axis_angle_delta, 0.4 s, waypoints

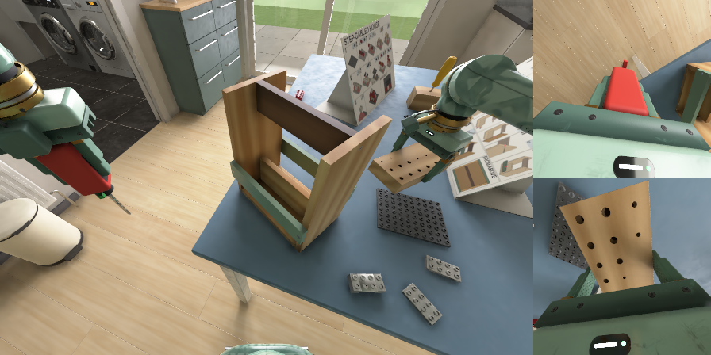R 554 -370 94, 0 0 -100, 91 42 0, 89. L 410 290 229, 5 5 -100, 37 -93 -3, 42. Base. Head 0 50. Camera 198 0 467, 64 0 -77, 0 -100 0

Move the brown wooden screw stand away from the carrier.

right position: 6.0 -3.5 -1.6; rotation: -0.01 -0.02 -1.00 25.7; gripper: 7.9
left position: 0.0 0.0 0.1; gripper: 3.2
base: 0.0 0.0 0.0
